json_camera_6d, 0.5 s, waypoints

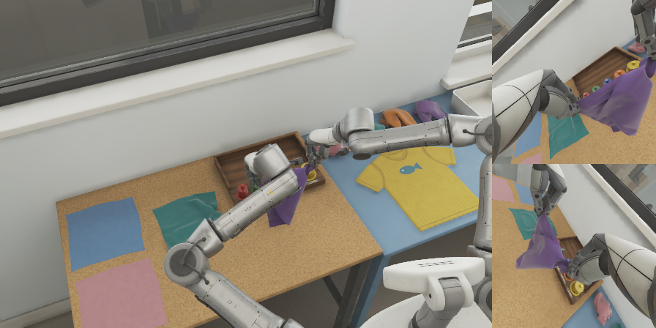R 223 -6 1454, 2 68 73, -85 -38 37, 0, tips 18 48 134, 25 56 136, 8 49 134, -11 51 132. L 46 52 1413, 3 68 74, 38 67 -64, 0, tips 18 -49 134, 27 -58 137, 5 -45 132, -11 -51 131. Base. Camera 1338, -2 -68 -73
{"right": {"position": [0.223, -0.006, 1.454], "rotation": [-0.529, 0.625, -0.574, -0.848, -0.376, 0.372], "gripper": 0.000, "thumb": [0.018, 0.048, 0.134], "index": [0.025, 0.056, 0.136], "middle": [0.008, 0.049, 0.134], "ring": [-0.011, 0.051, 0.132]}, "left": {"position": [0.046, 0.052, 1.413], "rotation": [0.926, -0.294, 0.235, 0.375, 0.675, -0.636], "gripper": 0.000, "thumb": [0.018, -0.049, 0.134], "index": [0.027, -0.058, 0.137], "middle": [0.005, -0.045, 0.132], "ring": [-0.011, -0.051, 0.131]}, "base": [0.000, 0.000, 0.000]}

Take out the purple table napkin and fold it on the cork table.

{"right": {"position": [0.221, -0.007, 1.467], "rotation": [-0.801, 0.448, -0.396, -0.598, -0.581, 0.552], "gripper": 0.000, "thumb": [0.022, 0.080, 0.117], "index": [0.020, 0.035, 0.126], "middle": [0.005, 0.040, 0.129], "ring": [-0.011, 0.051, 0.132]}, "left": {"position": [0.045, 0.048, 1.421], "rotation": [0.926, -0.286, 0.247, 0.377, 0.675, -0.634], "gripper": 0.000, "thumb": [0.023, -0.083, 0.116], "index": [0.019, -0.032, 0.125], "middle": [0.005, -0.041, 0.129], "ring": [-0.011, -0.051, 0.131]}, "base": [0.000, 0.000, 0.000]}
